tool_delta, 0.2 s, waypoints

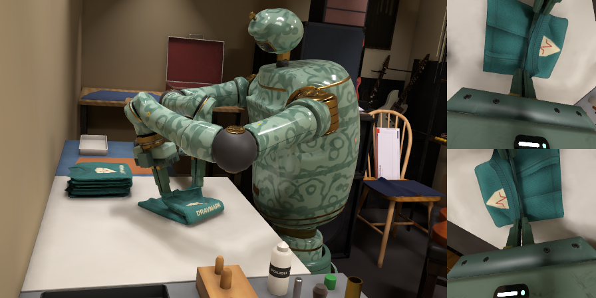R -36 381 1146, 5 96 -29, -77 22 60, 5. L -114 379 1055, 30 95 2, 77 -23 -59, 2. Base. Camera 443, 2 24 97, 100 -9 0

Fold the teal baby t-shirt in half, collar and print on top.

R500512503508500501495 L500487504492500498498 B500500500
